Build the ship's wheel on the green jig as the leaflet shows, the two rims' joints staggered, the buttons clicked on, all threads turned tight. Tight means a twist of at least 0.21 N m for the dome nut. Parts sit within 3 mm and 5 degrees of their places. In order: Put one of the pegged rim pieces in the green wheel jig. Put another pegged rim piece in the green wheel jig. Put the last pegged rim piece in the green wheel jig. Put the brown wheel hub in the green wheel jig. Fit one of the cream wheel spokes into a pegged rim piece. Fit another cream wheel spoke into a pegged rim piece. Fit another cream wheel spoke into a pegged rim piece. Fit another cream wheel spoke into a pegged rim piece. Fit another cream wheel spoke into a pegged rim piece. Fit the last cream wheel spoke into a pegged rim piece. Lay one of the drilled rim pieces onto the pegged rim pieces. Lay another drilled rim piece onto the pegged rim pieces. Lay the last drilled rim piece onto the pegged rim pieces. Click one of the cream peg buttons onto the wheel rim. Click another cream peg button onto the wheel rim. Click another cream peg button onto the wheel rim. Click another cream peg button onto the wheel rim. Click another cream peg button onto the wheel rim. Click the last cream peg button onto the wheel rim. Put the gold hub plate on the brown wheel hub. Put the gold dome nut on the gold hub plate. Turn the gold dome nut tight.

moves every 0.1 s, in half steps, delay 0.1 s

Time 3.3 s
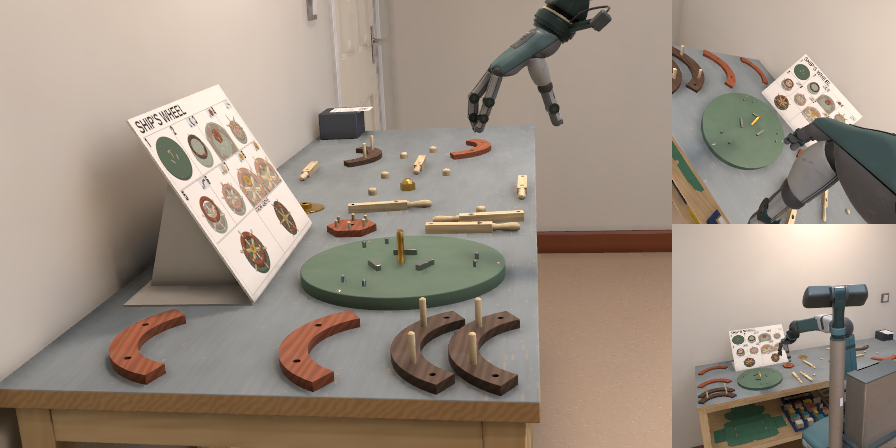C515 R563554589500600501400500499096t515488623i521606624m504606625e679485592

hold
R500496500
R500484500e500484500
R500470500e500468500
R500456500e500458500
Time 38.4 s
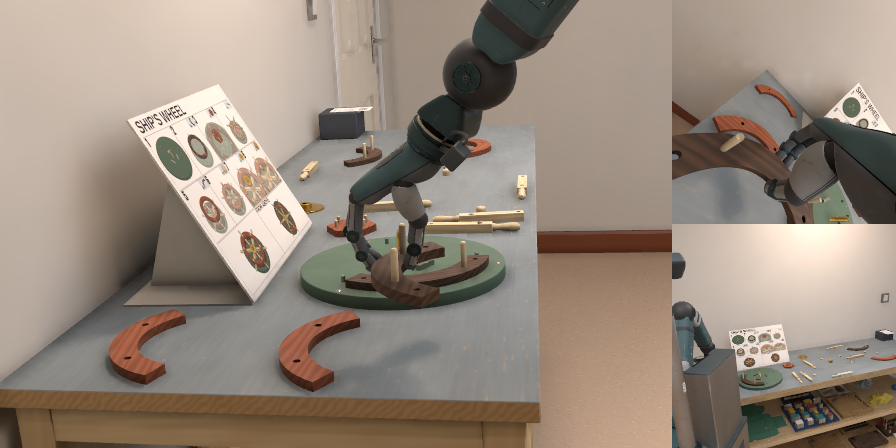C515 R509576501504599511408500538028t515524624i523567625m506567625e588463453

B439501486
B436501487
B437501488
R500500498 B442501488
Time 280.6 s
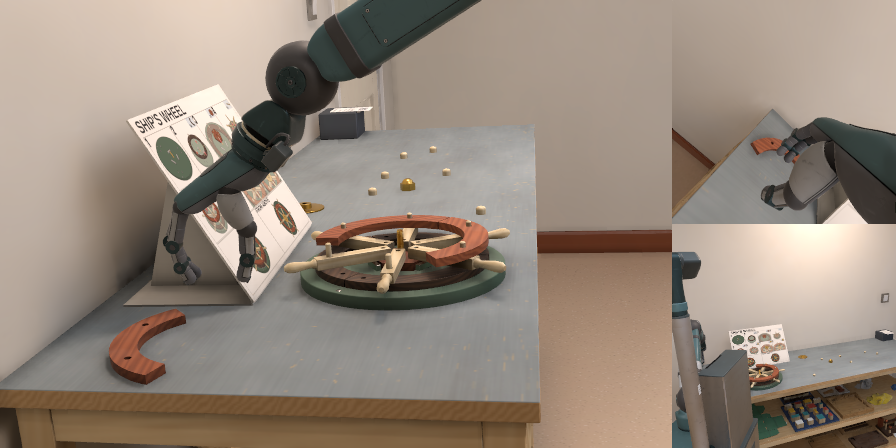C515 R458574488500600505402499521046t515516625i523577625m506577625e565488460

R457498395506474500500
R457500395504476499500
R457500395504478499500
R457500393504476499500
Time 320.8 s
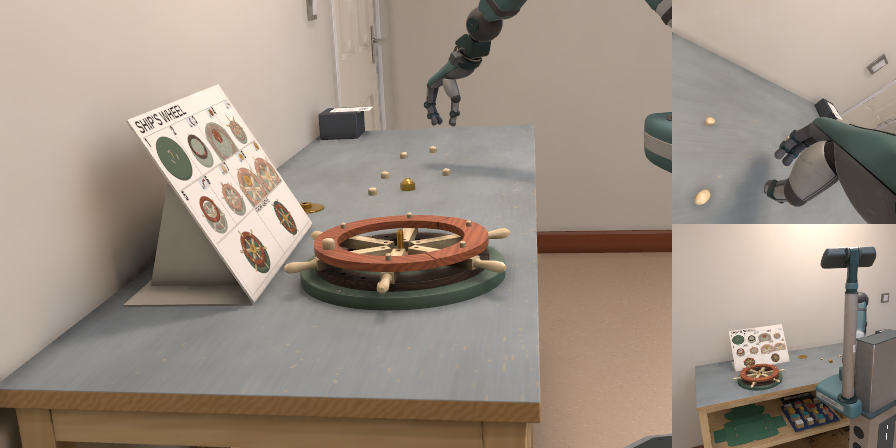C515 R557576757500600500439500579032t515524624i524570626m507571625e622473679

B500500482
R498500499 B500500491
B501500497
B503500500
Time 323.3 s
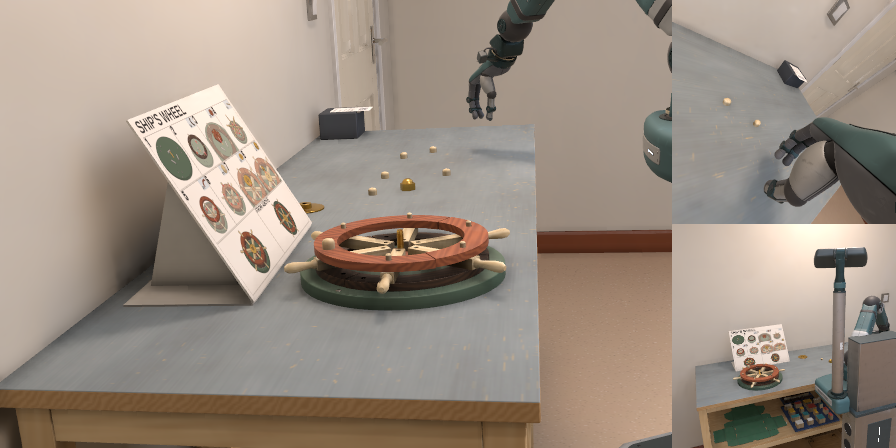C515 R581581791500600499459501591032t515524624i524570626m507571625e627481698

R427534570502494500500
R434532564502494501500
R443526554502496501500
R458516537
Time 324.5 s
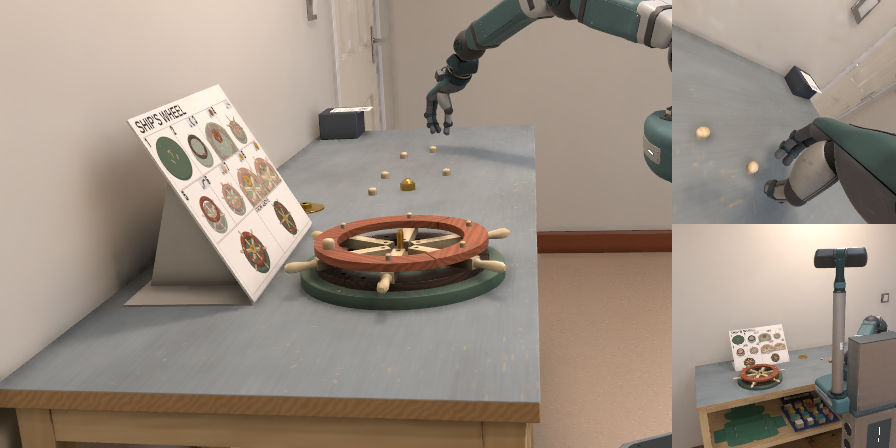C515 R559590812500600500454500589032t515524624i524570626m507571625e616513713

R463536491500494500500
R467544492
R484536496500498500500
R496524499
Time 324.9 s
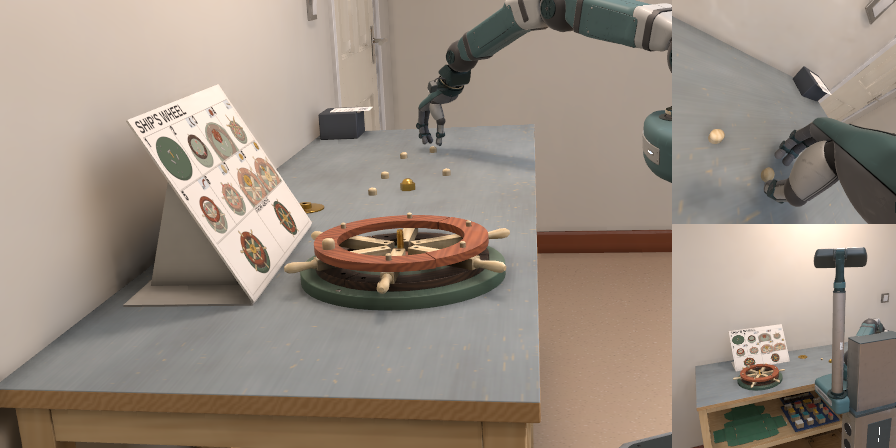C515 R554597810500600500451500587032t515524624i524570626m507571625e613518713

R498518500
R498510500
R500506500
hold
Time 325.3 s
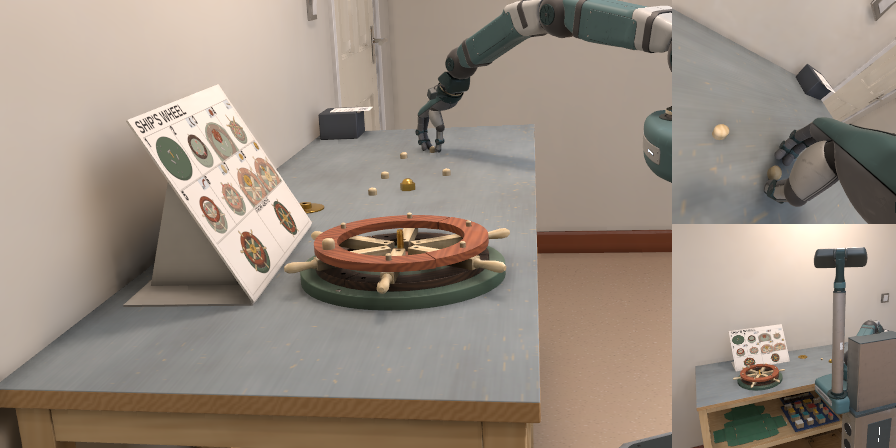C515 R553601810500600500451500587032t515524624i524570626m507571625e612521714

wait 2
Rt500505500i500494500m500495500
hold
Ri500494500m500495500
Rt500504500i500494500m500495500
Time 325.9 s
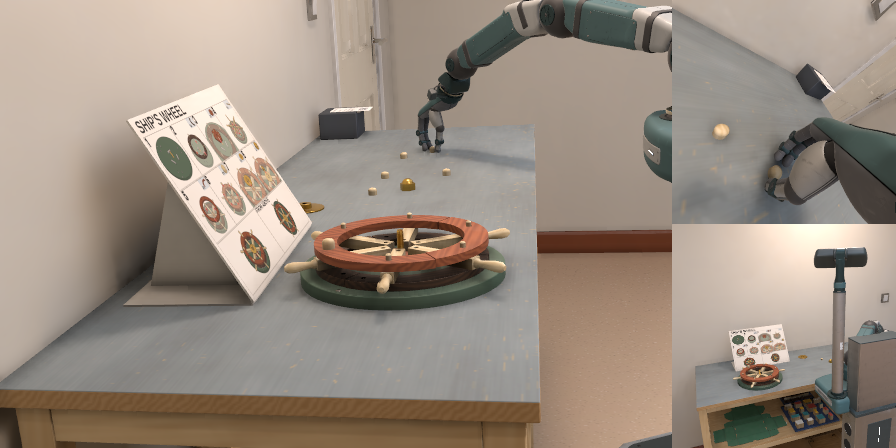C515 R553601810500600500451500587025t515527624i524566626m507567625e612521714

Rt500504500i500494500m500495500
Rt500504500i500494500m500495500
Rt499504500i500493500m500495500
Rt499500500i500498499m500495500
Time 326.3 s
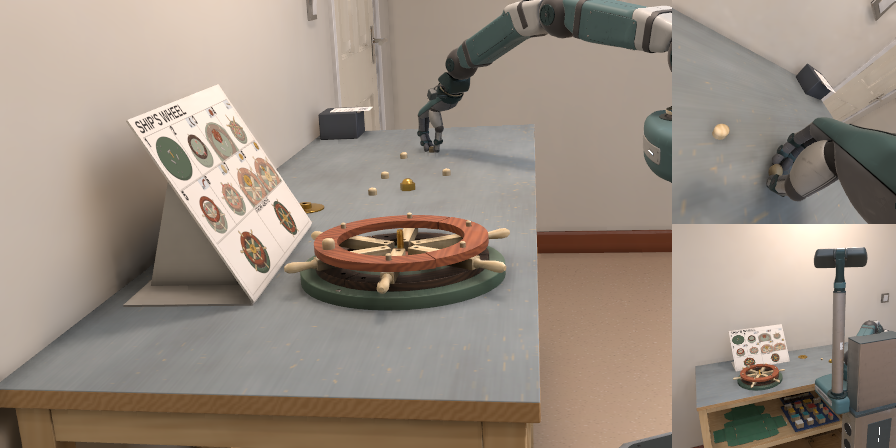C515 R553601810500600500451500587015t516531624i524559626m507561625e612521714

Rt500499500m500495500
Rt501503499i499496499m500499499
Rt501508498i499494499m500499499
Rt501511497i499494499m500498498
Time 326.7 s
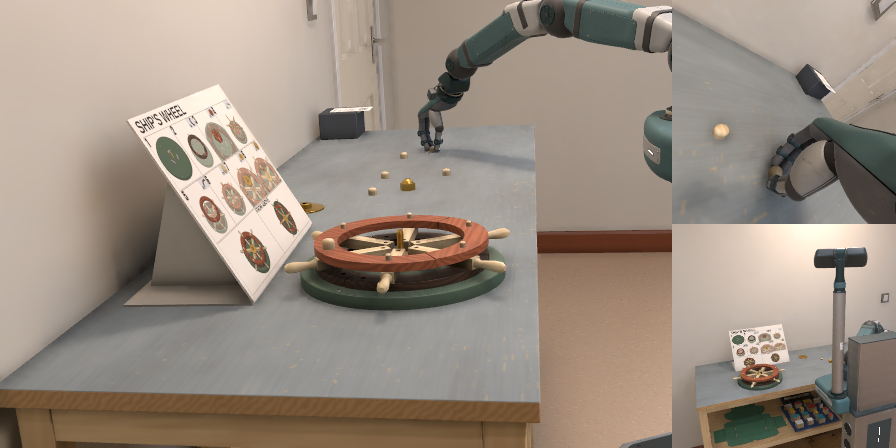C515 R553601810500600500451500587013t515530625i524557625m507557626e612521714

R500482500
R500446500
R499412496t501509498
R499396490i499494498m499497499
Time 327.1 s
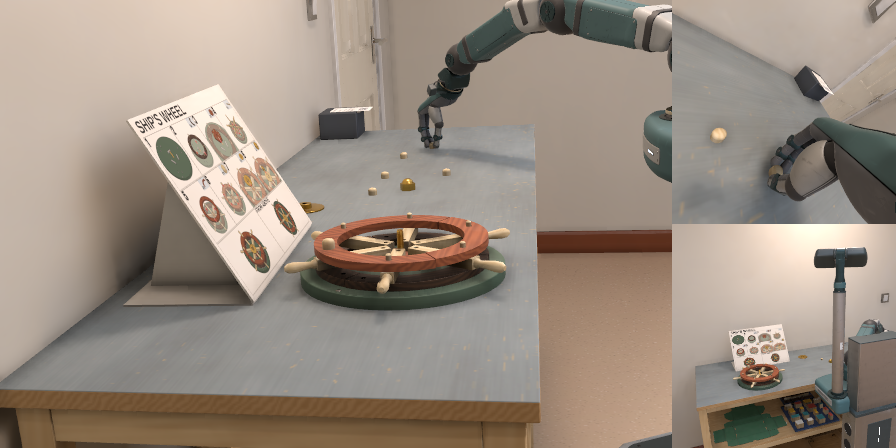C515 R553596811500600500451500587010t515532624i524556626m507558625e613519713

R494404468500496500500
R488424437500494498500
R484452411500492498500t502509498i498494498
R482478397500490500500t502510498i498493498m500497499
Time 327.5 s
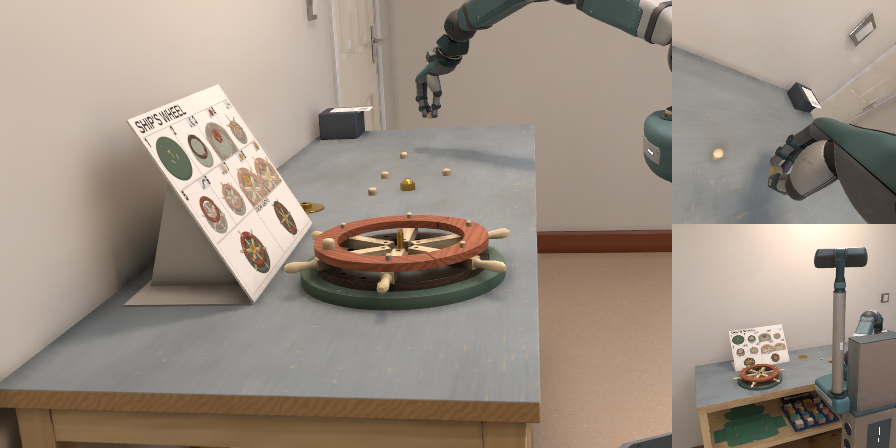C515 R552577804500600500449500586010t514532624i525556626m506558625e614502707

R481496391500488500500t502511497m500496498
R478500390498488499500i498492497
R478500390498486499500
R478500390498486499500
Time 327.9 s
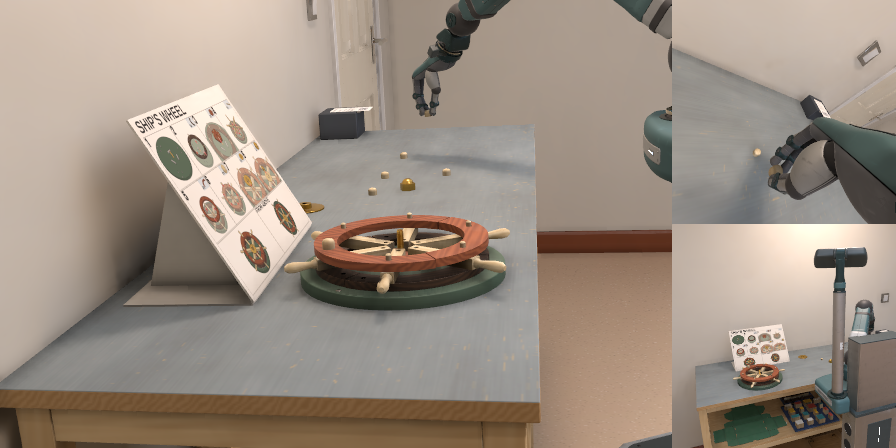C515 R548574779500600500441500581009t514533624i525556626m506557625e615482692

R480500388498486500500
R478500390498486500500
R478500390500484500500
R476500390500482498500
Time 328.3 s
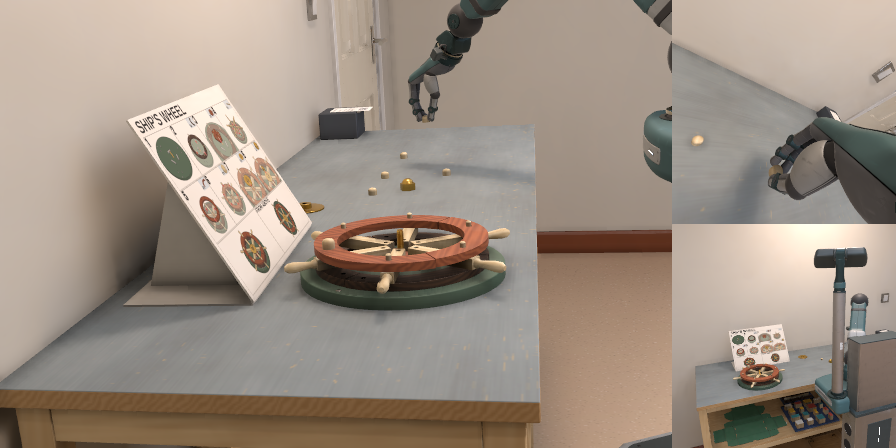C515 R545574758500600500434500575009t514533624i525556626m506557625e616475683

R478500388498482499500
R478502388498482499500
R478500388498482500500
R478500388498482500500
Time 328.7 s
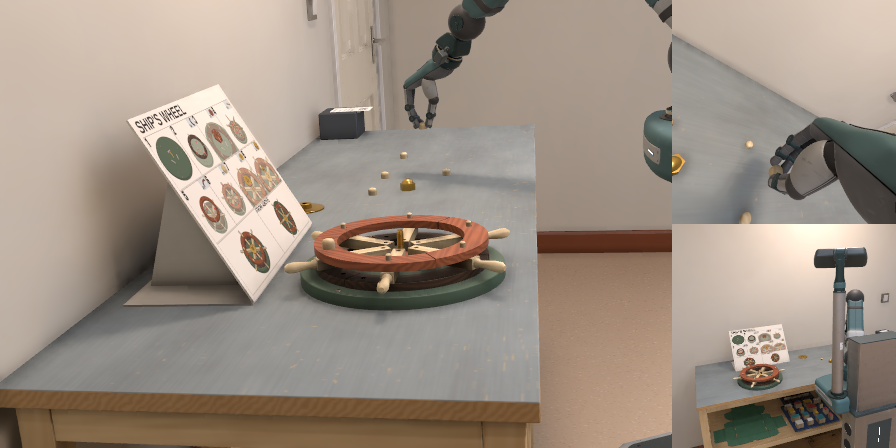C515 R541574736500600500425500566009t514533624i525556626m506557625e618469673

R478500388498480500500
R477500386500478500500
R475500387500478500500
R478500388498478500500
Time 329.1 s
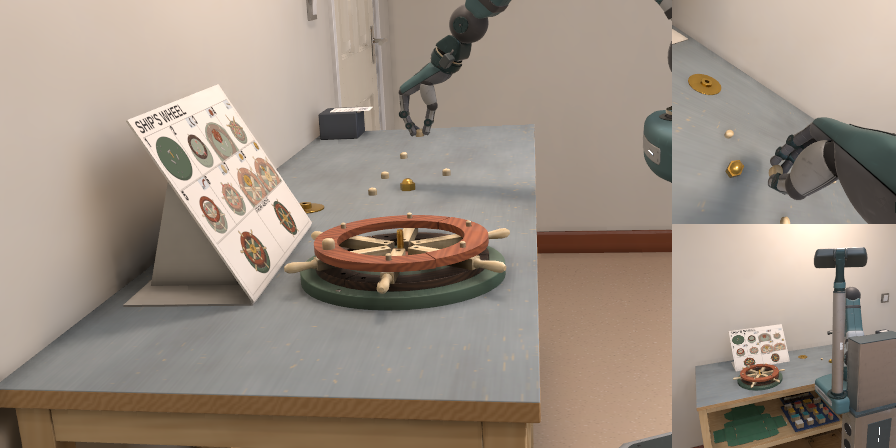C515 R537574713500600500416500554009t514533624i525556626m506557625e619465663

R478500388498478499500t503511497
R477500386498476499500
R477500386500476500500
R479500386498476500500
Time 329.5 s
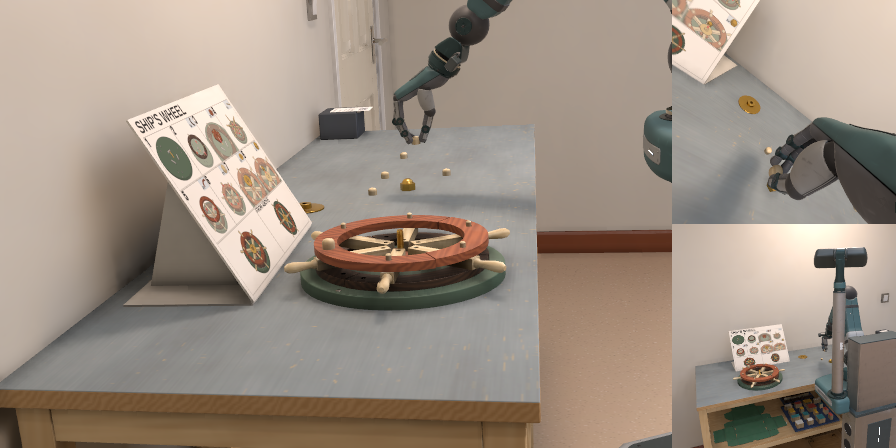C515 R532574690501600500408501539009t514533624i525556626m506557625e620462656

R477500386498476500500
R477500386498476500500
R477500384500476500500
R479500384500474500500
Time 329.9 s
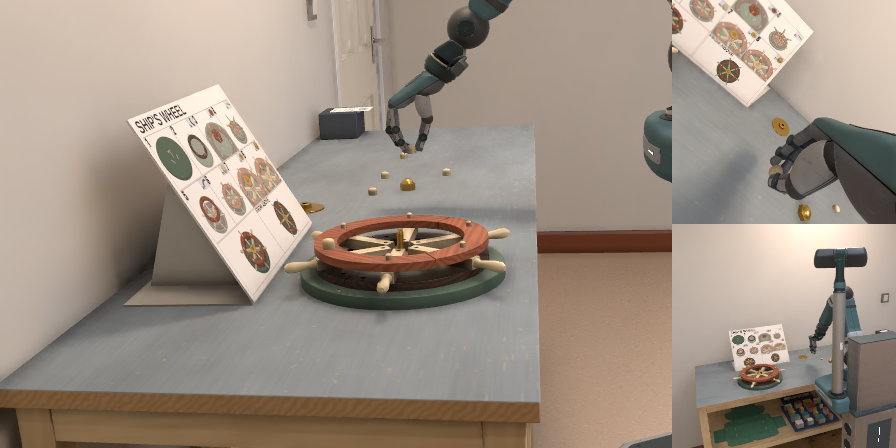C515 R528574667501600500403500523009t514533624i525556626m506557625e620462649

R479500386500474500500
R479500386498476500500
R479500386498476500500
R479500386498476500500
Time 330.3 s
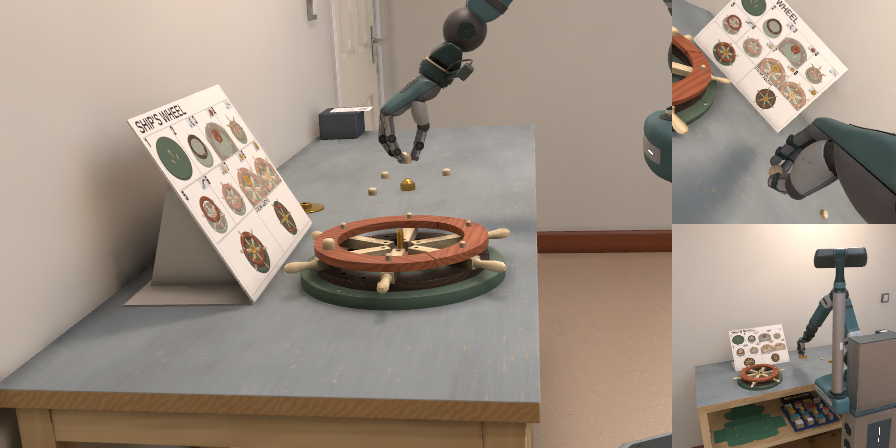C515 R524574644501600500400501504009t514533624i525556626m506557625e618462643

R481500383498478500500
R481500383498478500500
R481498385500478500500
R482500387500478500500
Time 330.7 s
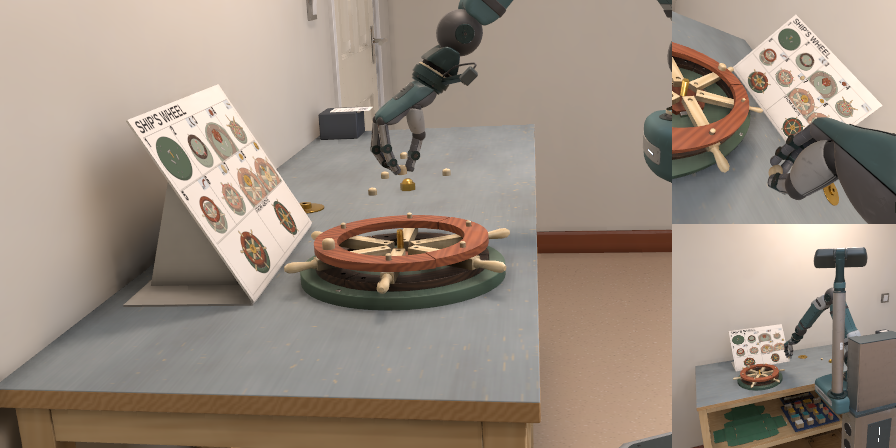C515 R520574620500600500401500487009t514533624i525556626m506557625e614464636

R481500385500478500500
R481500385498480500500t503512497i497491497m500497499
R482500387498482500500
R482500387498482500500
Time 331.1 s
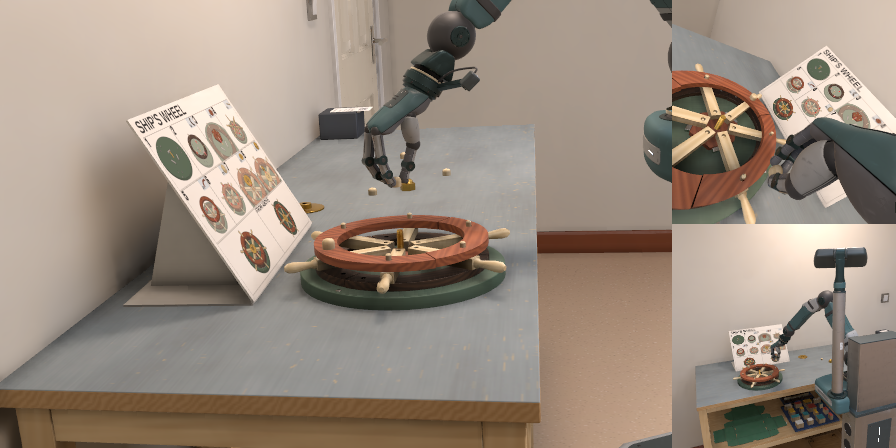C515 R516574597501600500404501472009t514533624i525556626m506557625e609468629

R482500387500482500500
R482500387500482500500
R482498387499484502500
R484498388499484502500
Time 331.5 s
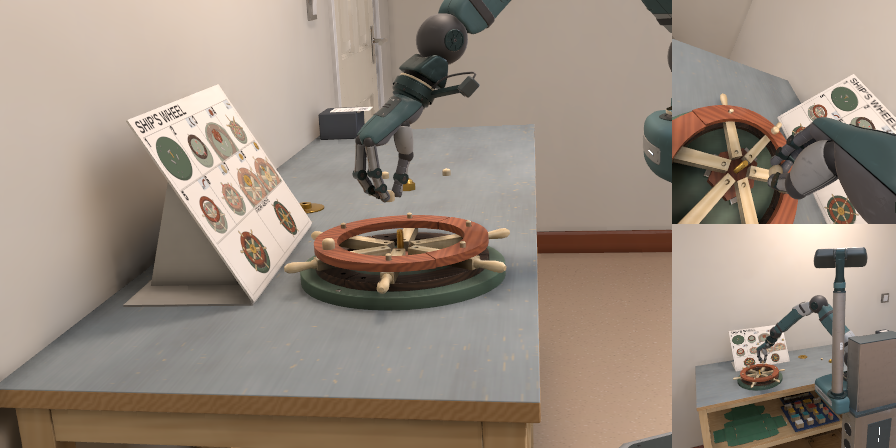C515 R512574574501600501409502459009t515533625i525556626m506558625e604474619

R484500388498484500500
R482500387498486500500
R484510405498488500500
R492526436498492500500
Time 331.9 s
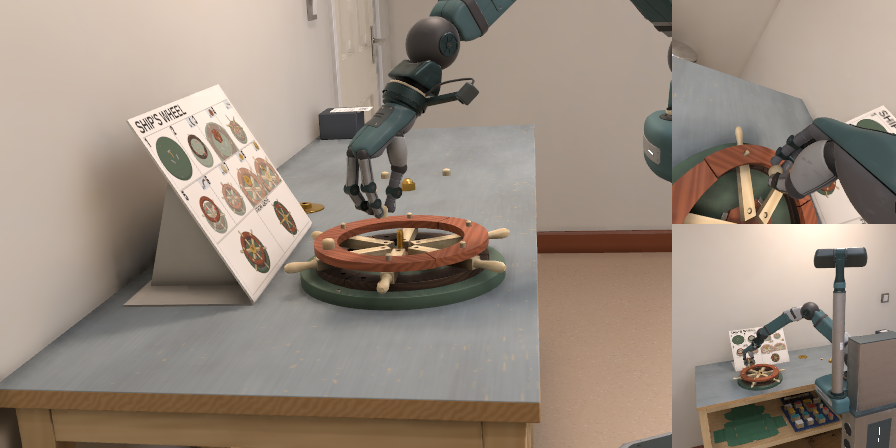C515 R507574551501600500414501449009t515533625i525556626m506558625e599483609

R496534466498496500500
R499530486
R501520496
R502512500
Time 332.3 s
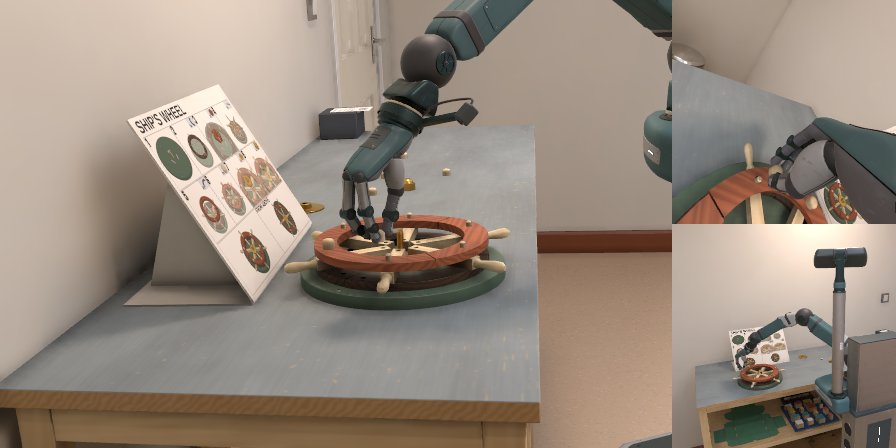C515 R506580541501600500416501446009t515533625i525556626m506558625e595490604

hold
hold
hold
hold
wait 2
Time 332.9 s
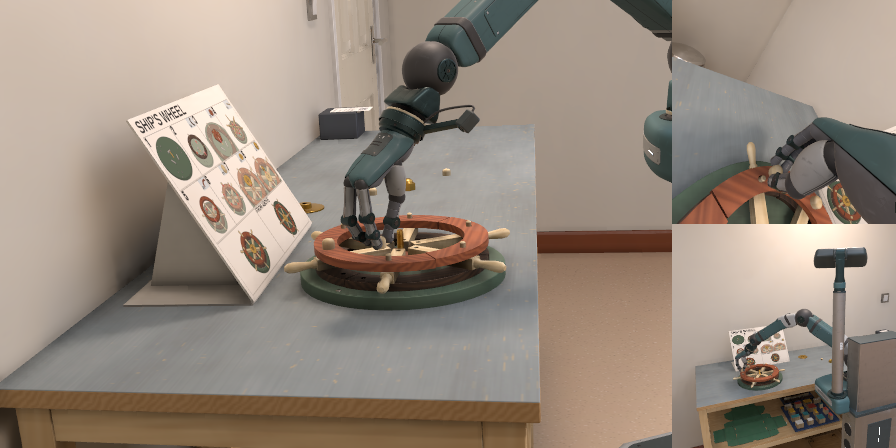C515 R506582541501600500416500446009t515533625i525556626m506558625e595490603

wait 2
R508500500500498500500
R516498500
R515498500500498500500
R508500500
R504500499
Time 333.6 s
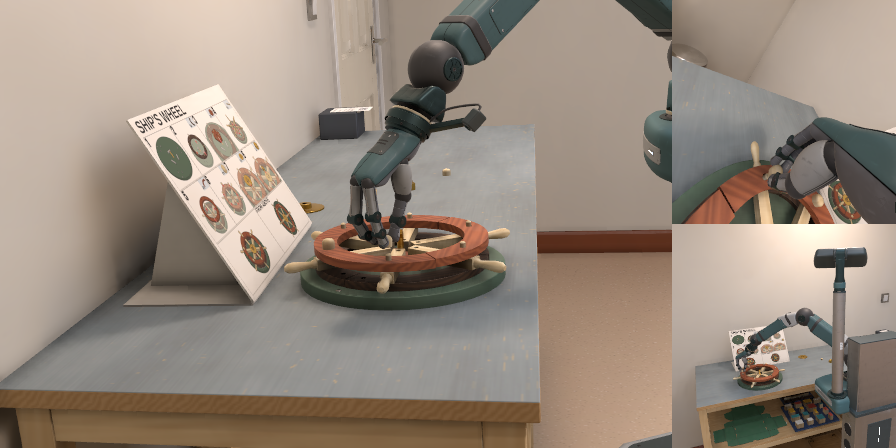C515 R509581541500600500416500445009t515533625i525556626m506558625e596489604

hold
hold
hold
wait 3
R500506502
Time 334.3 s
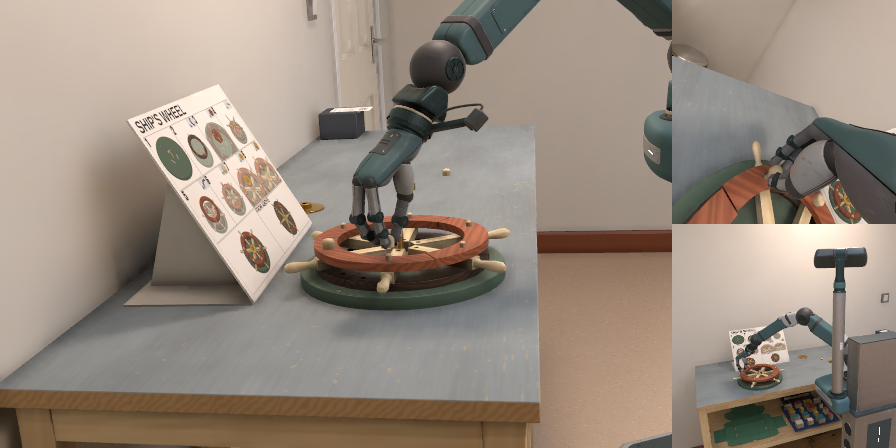C515 R509581541501600500416500445009t515533625i525556626m506558625e596489604

R500510500
R500516500m500498499
R500516500
R500514502
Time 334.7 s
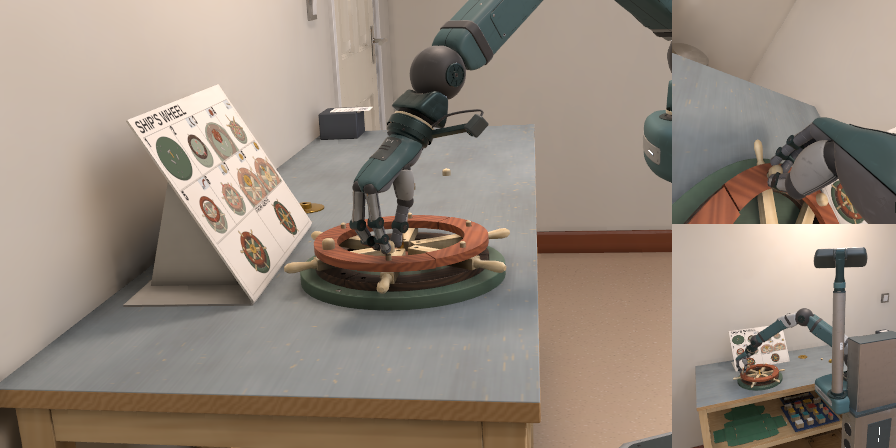C515 R509584541501600500416501445010t515533625i525556626m506558625e596489603

R500508500
R500504500
hold
hold
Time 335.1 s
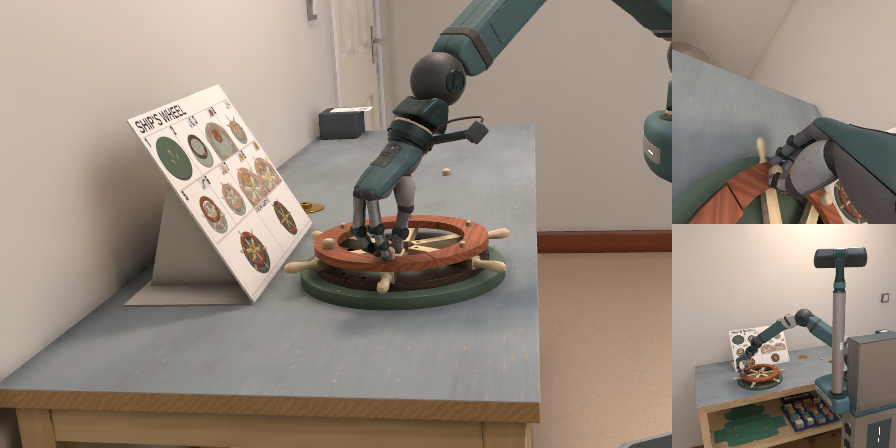C515 R509585541501600500416500445010t515533625i525556626m506558625e595490603

hold
Rt501506498i499495498m500499499
Rt501500500i500499500m500499500
Rt500498500i500502500m500502500
Rt500496500i500504500m500504500
Rt500494500i501510499m500508500
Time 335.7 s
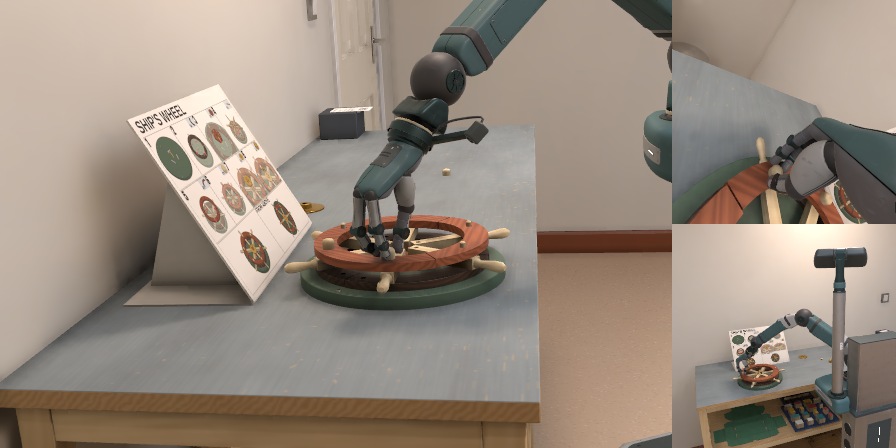C515 R509585541501600500416500445013t514531625i525558626m506559625e595490603

Ri499509499
Rt501499499i499505499m500503500
Rt501501500
R500492500
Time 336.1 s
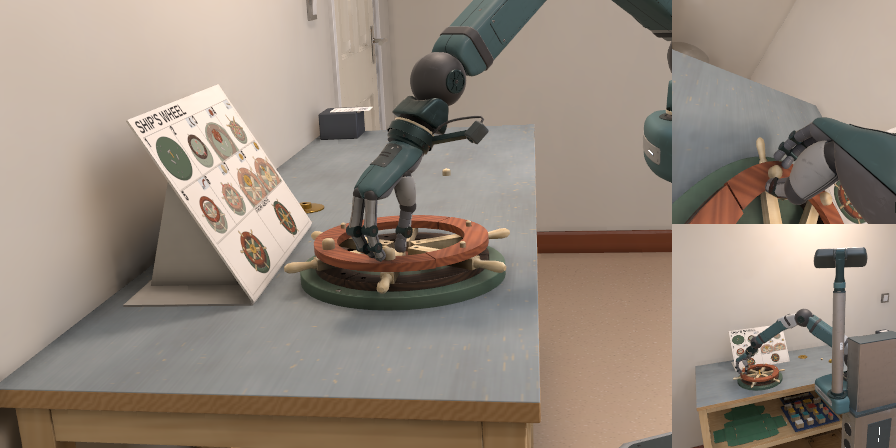C515 R509585541501600500416500445024t515527624i524566625m506566625e595490603

R498480499t500501500i500499500
R490476494
R480488486
R478502487
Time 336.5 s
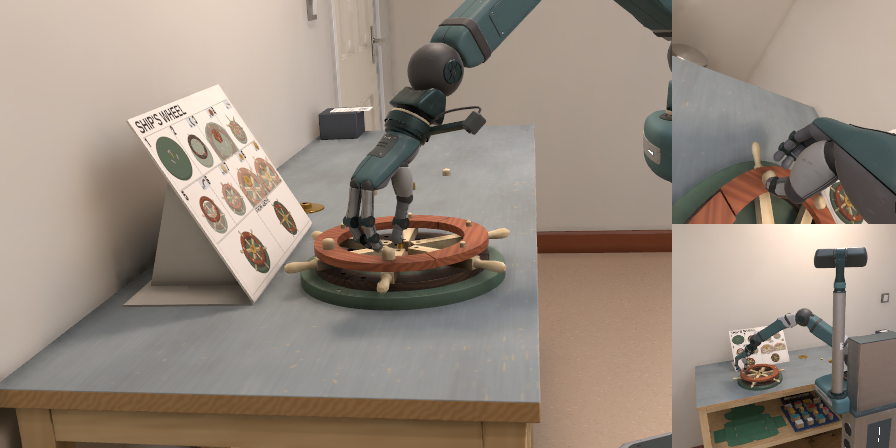C515 R508582540501600500416500445023t515528624i524565625m506565625e596490603

R488510493
R498512499
R500514502
R500520500
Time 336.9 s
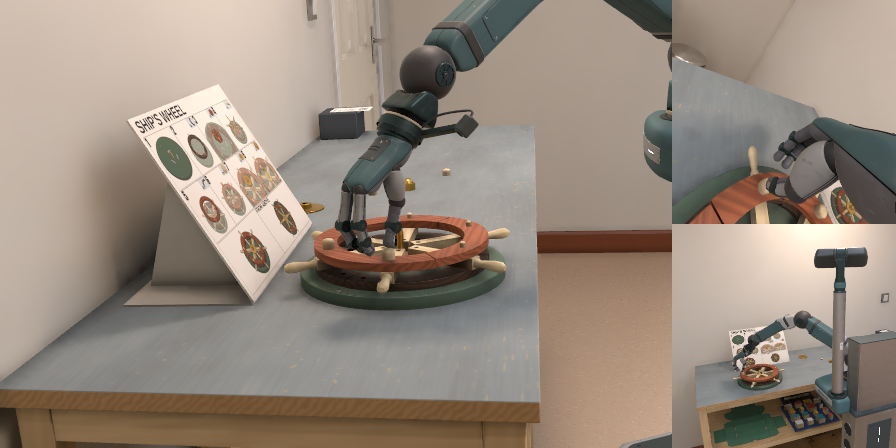C515 R505583539501600500416500445023t515528624i524565625m506565625e594493602

R500526500
R500526500
Rt501502500
hold
Rt501502501
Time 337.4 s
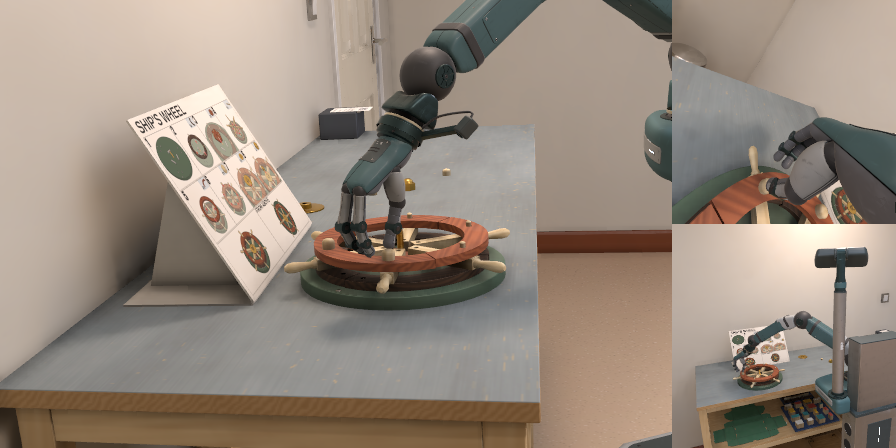C515 R505583539501600500416501445023t515527624i524565625m506565625e593494602

hold
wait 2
R500486516500502500500t501496500i500505500m500505500
R504452538500504500500t501495500
R506450571498510500500
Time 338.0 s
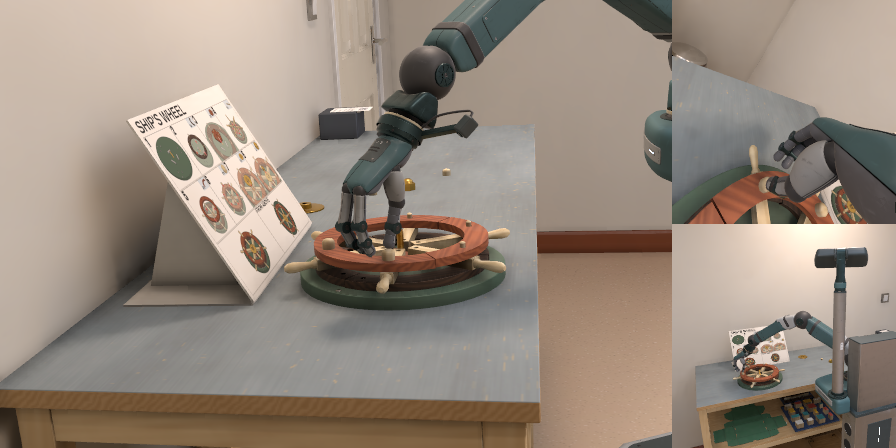C515 R506583540502600501416502446023t515528625i524566625m506566625e594493602

R511478600500514500500
R508504612500514500500
R508510613500516500500
R511508615500516500500
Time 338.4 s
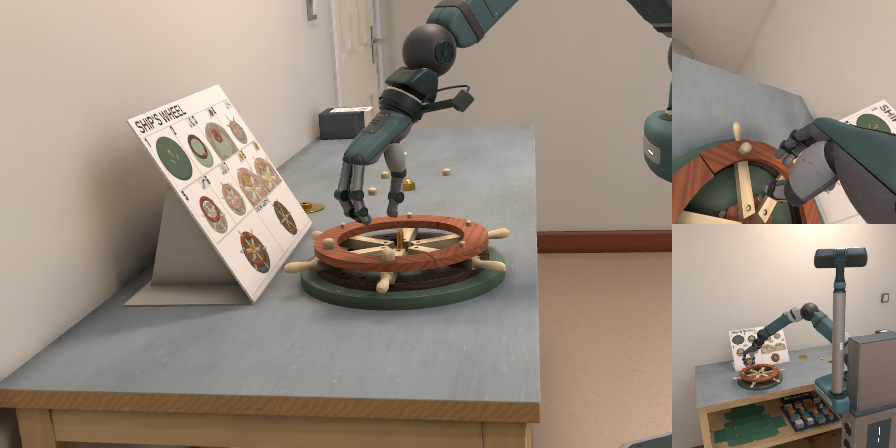C515 R507577558501600500412501453032t515523625i524570625m506570625e598482612

R509506615500518500500
R507508616502518500500
R509508617502518500500
R509508617502520500500
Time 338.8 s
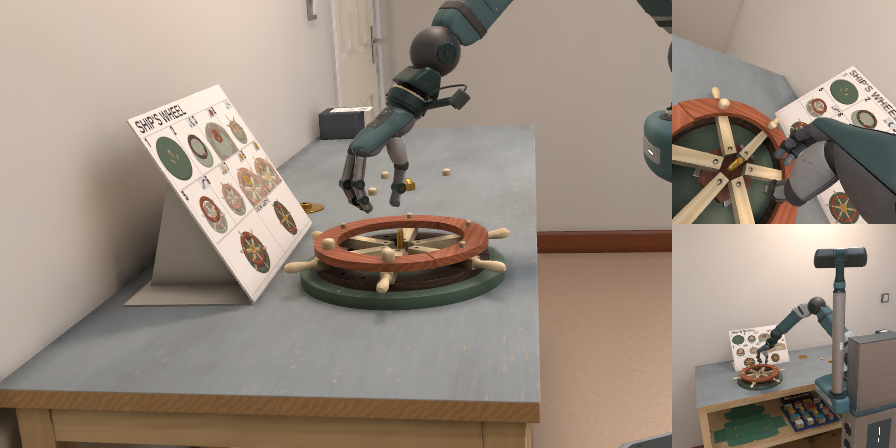C515 R509579582501600500406501465032t515523625i524570625m506570625e602475622

R509508617500520500500
R507508618500520500500
R507508618502520500500
R509508617502522500500
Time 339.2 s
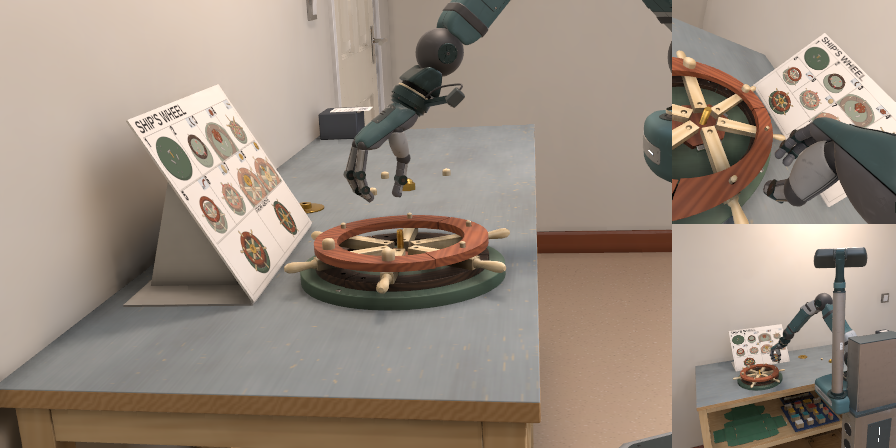C515 R511580606500600500402500479032t515523625i524570625m506570625e604471630

R509510617500522500500
R510508619500522500500
R508508620502522500500
R508508620502524500500
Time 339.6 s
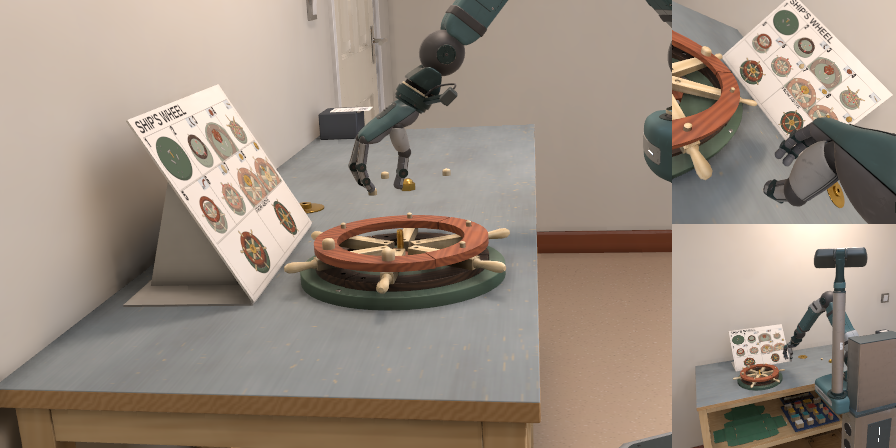C515 R513582630500600500400500495032t515523625i524570625m506570625e606469639

R510508619500524500500
R511508619500524500500
R511508619502522500500
R510510619502522500500
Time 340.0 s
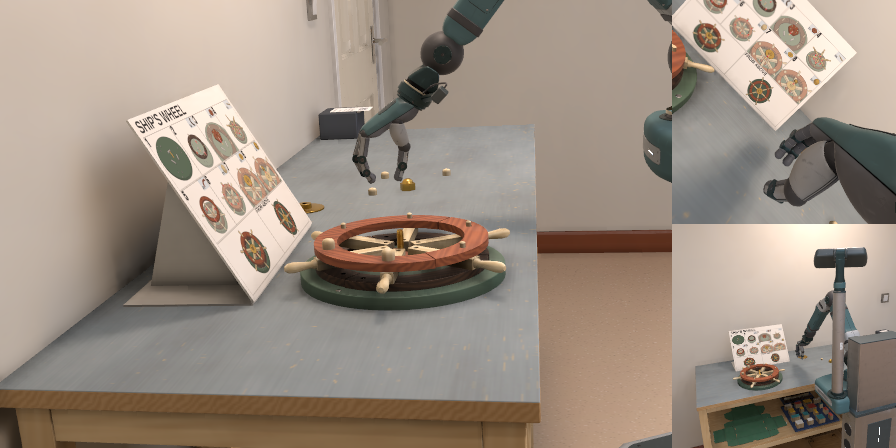C515 R515584654500600499401501512032t515523625i524570625m506570625e606469647

R510508619500522500500
R510508619500524500500
R511508619500522500500
R511508619502522500500
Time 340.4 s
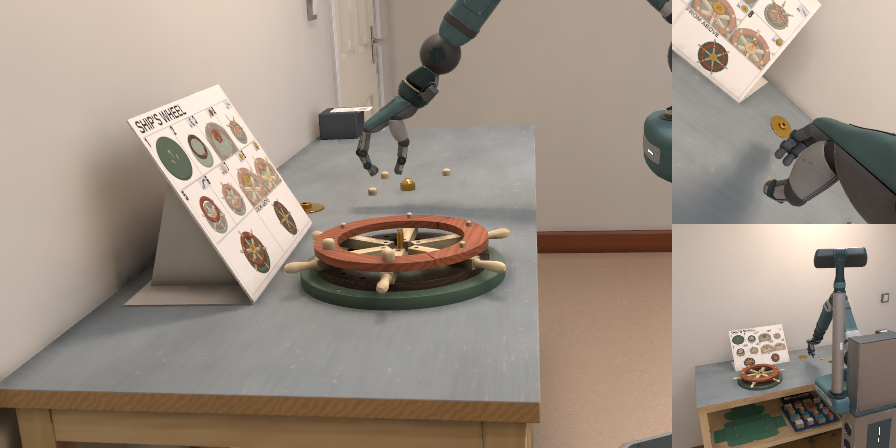C515 R517586678501600499404501529032t515523625i524570625m506570625e605471656

R511508619502520501500
R511508619502520501500
R511508619500520500500
R513508616500520500500
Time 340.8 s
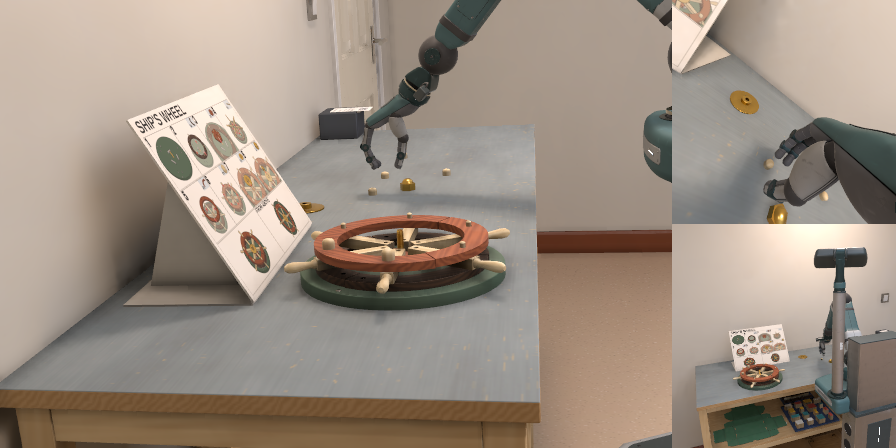C515 R519587702500600500410500543032t515523625i524570625m506570625e604474665

R513508616500520502500
R513508616500518502500
R512508613502516500500
R510506597502514500500
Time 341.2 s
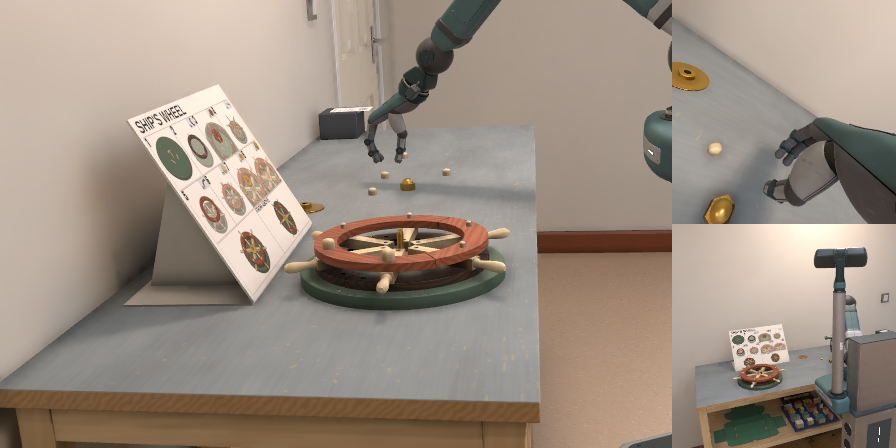C515 R521589726500600500417500556032t515523625i524570625m506570625e603480675

R508504574500512500500
R507504554500508502500
R505502538502504501500
R503502522502502500500
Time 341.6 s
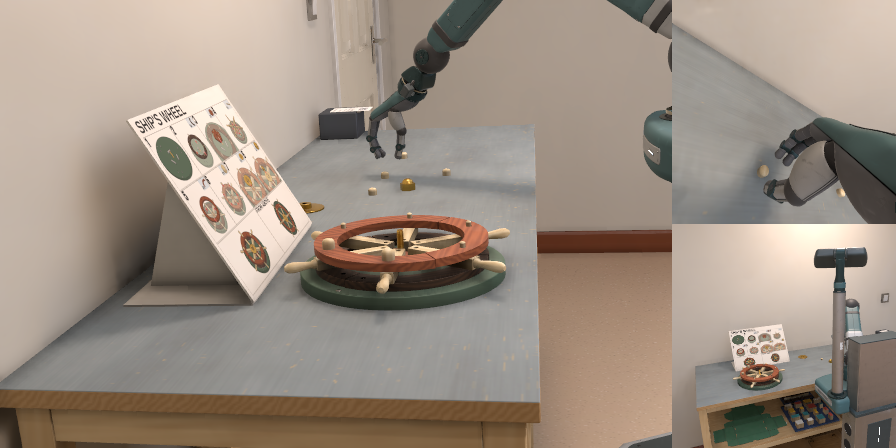C515 R522590742500600499422501563032t515523625i524570625m506570625e602485683

R502500508
hold
hold
hold
R488520493500498500500
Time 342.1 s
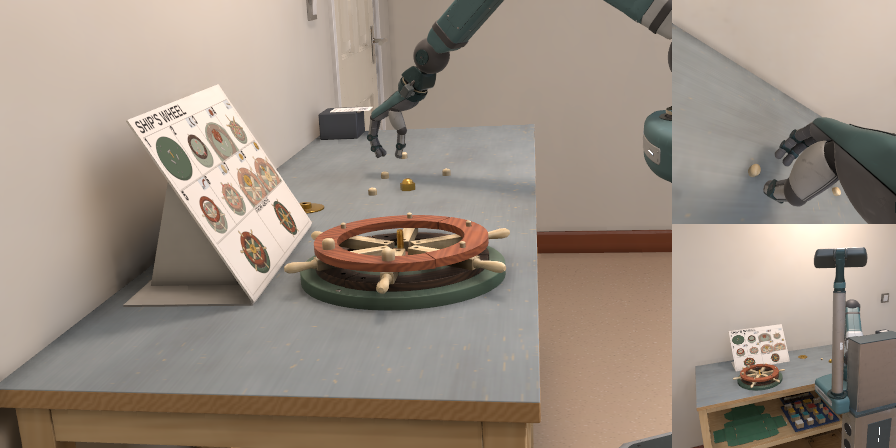C515 R523590745500600500423500563032t515523625i524570625m506570625e602486684

R480540485
R483546488500498500500
R492536494
R498524499
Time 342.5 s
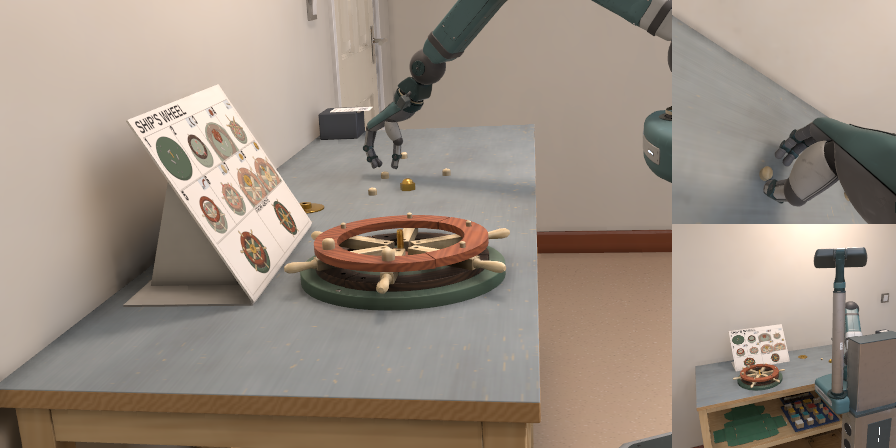C515 R520597743500600500422500562032t515523625i524570625m506570625e599490685

R500514498500500500500
R500510500
R500506500
hold
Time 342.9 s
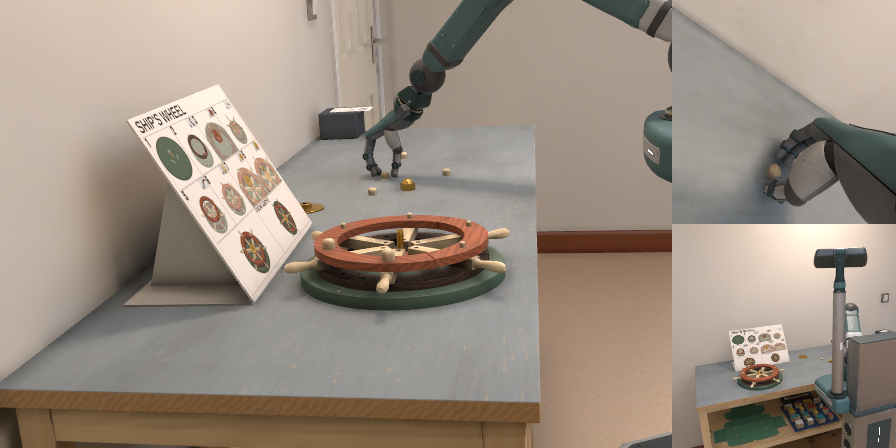C515 R519601743500600500422500562032t515523625i524570625m506570625e598492685

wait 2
Rt500507500i500496500m500495500
hold
Rt500507500i500496500
Rt500506499i500495500m500495500
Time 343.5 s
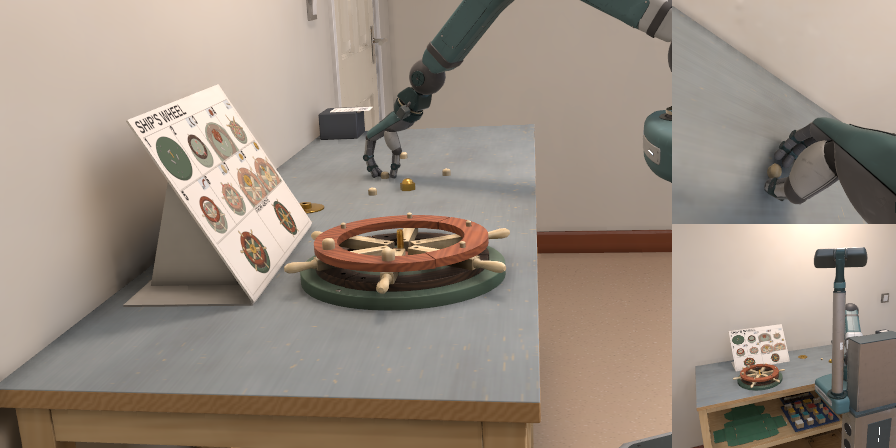C515 R519601743500600500422500562025t516527625i524567625m506567625e598492685

Rt500505500m500495500
Rt499504500i500495500
Rt499504500i500495500m500495500
Rt499500500i499500500m500495500
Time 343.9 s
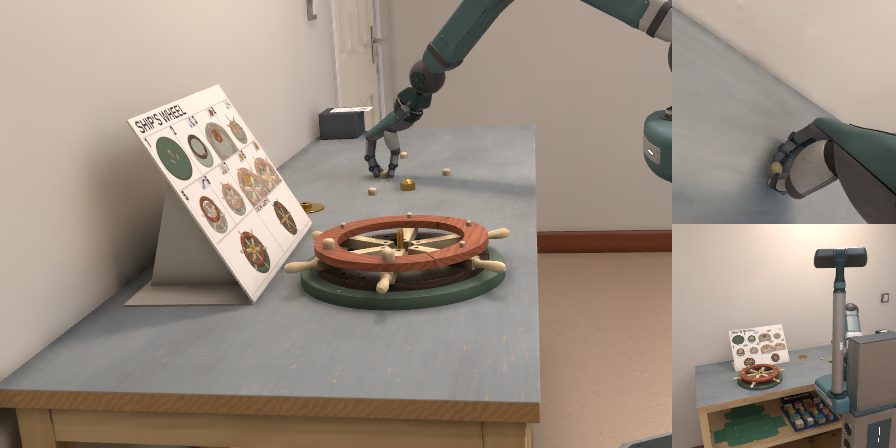C515 R519601743500600500422500562014t515533625i524563625m506561625e598492685

Rt500499500m500495500
Rt501502500i500498500m501500500
Rt501507498i500496499m500500499
Rt501511497i500494499m500498499
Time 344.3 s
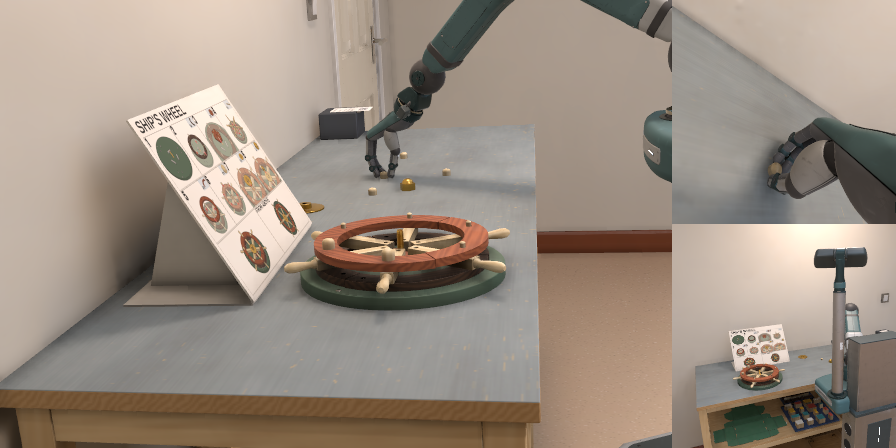C515 R519601743500600500422500562013t515532625i524562626m506557626e598492685

R500482500t501508498i499496499
R500446500t501505498m500498499
R504424483500498500500t501506498i499495498
R511426452500494500500t501507498i499494498m500498499
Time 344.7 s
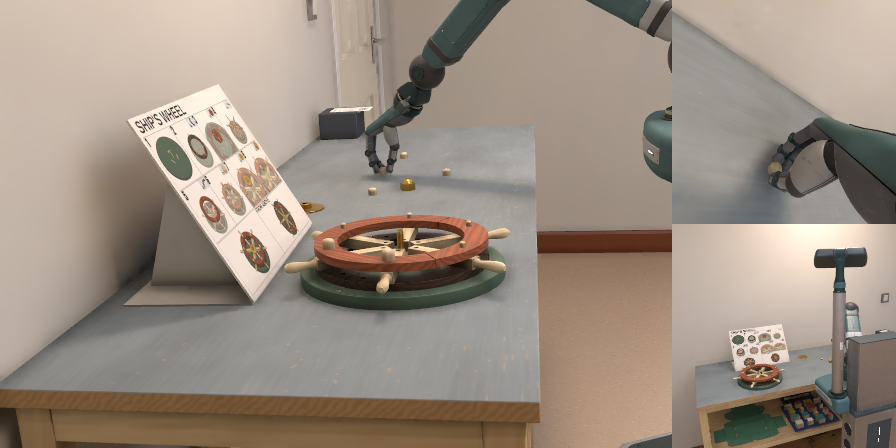C515 R519596743500600500422500562010t515535624i524562626m506557625e599490684

R515448422500492498500
R517476405500488498500t501508498
R519494396500486498500t501509497i499494498
R520498390500486500500t501510497i499493498m500497499
